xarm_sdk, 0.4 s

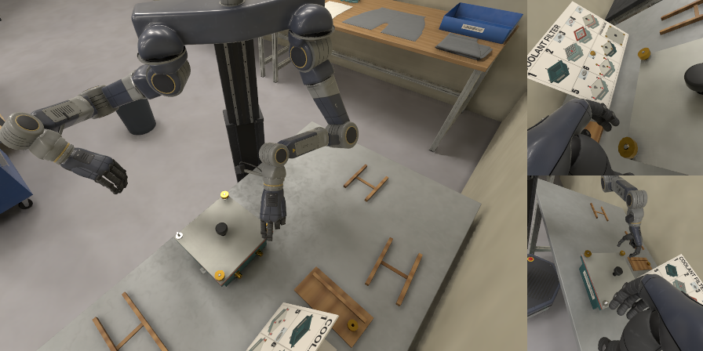R 267 -436 322, 0 -1 -100, 26 97 -1, 40, tips 15 19 124, 21 74 126, 4 74 125, -13 75 122, -28 76 109. L 412 -14 142, 0 0 -100, -95 30 0, 67, tips 15 -6 124, 23 -88 126, 6 -89 125, -10 -40 66, -21 -39 59. Base. Camera 855 -88 916, -64 10 -76, 22 97 -5
right.set_servo_cartesian([266.5, -435.8, 321.6, -179.7, 0.0, 164.8])
right.set_gripper_position(352)
right.move_thumb(15.0, 19.2, 124.4)
right.move_index(21.3, 74.2, 125.6)
right.move_middle(4.3, 73.6, 125.4)
right.move_ring(-13.0, 74.7, 122.0)
right.move_little(-27.6, 76.1, 109.3)
left.set_servo_cartesian([411.7, -13.6, 141.5, -179.9, 0.0, -107.6])
left.set_gripper_position(596)
left.move_thumb(15.2, -6.0, 124.4)
left.move_index(23.4, -88.1, 125.6)
left.move_middle(6.2, -88.6, 125.4)
left.move_ring(-10.1, -40.3, 66.3)
left.move_little(-21.1, -39.1, 59.4)
base.move(0.0, 0.0, 0.0)

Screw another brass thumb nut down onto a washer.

right.set_servo_cartesian([266.4, -435.8, 321.6, -179.7, 0.0, 164.8])
right.move_thumb(15.2, 19.0, 124.4)
right.move_index(21.3, 73.7, 125.6)
right.move_middle(4.3, 73.5, 125.3)
right.move_little(-28.0, 76.6, 109.3)
left.set_servo_cartesian([412.0, -14.6, 135.8, -179.9, 0.0, -107.7])
left.set_gripper_position(439)
left.move_thumb(15.2, -15.8, 124.5)
left.move_index(23.4, -79.5, 125.6)
left.move_middle(6.2, -79.1, 125.4)
left.move_ring(-10.1, -40.3, 65.3)
left.move_little(-20.8, -39.0, 59.4)
